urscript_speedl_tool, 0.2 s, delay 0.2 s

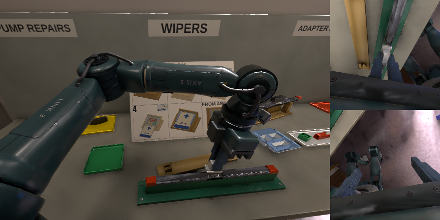R 382 125 19, 0 100 0, 91 0 -41, 110. L 127 292 253, -16 99 -1, 12 1 -99, 12. Base. Head 24 29. Camera 385, 0 49 87, 100 0 0

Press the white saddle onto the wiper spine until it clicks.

speedl(in_tool([0.000, 0.000, 0.000, 0.00, 0.00, 0.00]), a=5) # right
rq_move(0) # right
speedl(in_tool([-0.001, -0.001, 0.014, -0.01, 0.45, 0.01]), a=5) # left
rq_move(254) # left
set_base([0.000, 0.000, 0.00])
set_head([0.00, 0.00])
